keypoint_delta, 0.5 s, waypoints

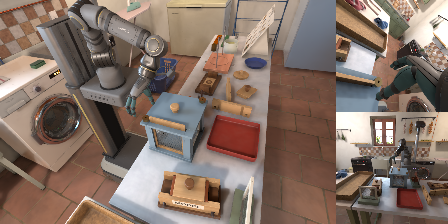R -132 415 487, 0 100 0, -77 0 -63, 74, tips 13 -5 105, 20 80 105, 5 84 105. Base. Camera 659, -7 67 74, 100 10 0

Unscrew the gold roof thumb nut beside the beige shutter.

R499552503485499489513499511t500509500i500490500m500490500 B500500500
